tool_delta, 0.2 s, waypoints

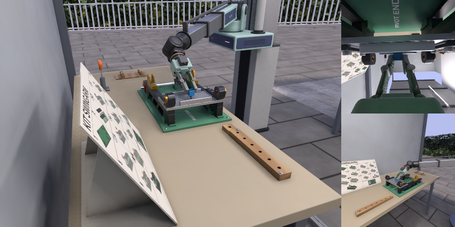R 65 319 896, 27 52 -81, 95 0 32, 21. Base. Camera 1237, -1 43 91, 100 3 0

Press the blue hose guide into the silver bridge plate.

R502500501500500499479 B500500500
